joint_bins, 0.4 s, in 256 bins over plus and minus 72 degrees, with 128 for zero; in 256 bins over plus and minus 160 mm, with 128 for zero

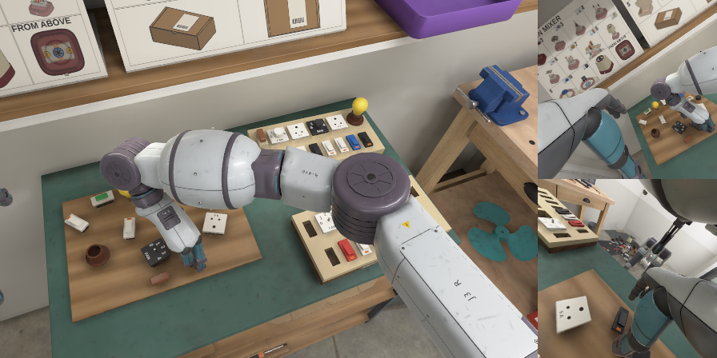R joints 106 2 -99 60 113 -107 -138, 687 107 65, 0 0 -100, -95 -31 0, 56, tips 21 5 153, 21 110 155, 9 54 93. L joints 87 62 -28 123 70 -105 44, 610 330 412, 0 0 -100, -100 0 0, 119, tips 22 14 152, 30 -130 154, 6 -130 154. Torso joints 482. Base. Camera 311 92 862, 52 -24 -82, -35 -94 5

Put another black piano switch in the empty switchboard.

125 127 127 125 126 128 126 71 128 138 128 128 117 128 128 128 128 128 128 128 128 128 128 128 255 128 128 128 128 128 128 128 128 128 128 128 128 128
